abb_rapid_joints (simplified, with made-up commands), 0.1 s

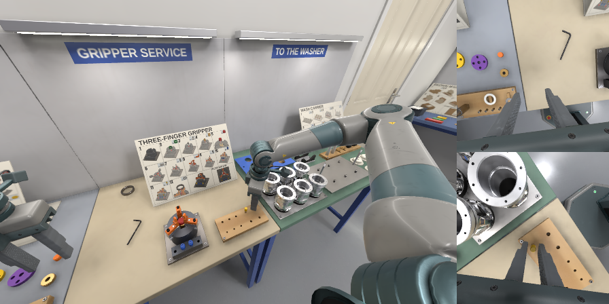R joints 106 59 -119 130 -94 73 25, 455 -300 46, 0 0 -100, -71 70 0, 22. L joints 104 61 -95 129 -81 91 -111, 460 295 162, 0 0 -100, 0 -100 0, 54. Torso joints 663. Base. Camera 135 -36 586, 75 -34 -57, -41 -91 0
T_ROB_R: MoveAbsJ [105.5,58.6,-119.3,130.3,-94.4,72.8,25.0], v10, fine, tool0;
T_ROB_R: g_MoveTo 22.4;
T_ROB_L: MoveAbsJ [103.8,60.6,-95.4,129.4,-80.7,90.6,-111.3], v10, fine, tool0;
T_ROB_L: g_MoveTo 54.2;
Set_torso [662.5];
Set_base [0.0,0.0,0.0];

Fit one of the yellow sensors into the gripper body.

T_ROB_R: MoveAbsJ [105.5,58.5,-119.3,130.3,-94.3,72.8,25.0], v10, fine, tool0;
T_ROB_R: g_MoveTo 0.4;
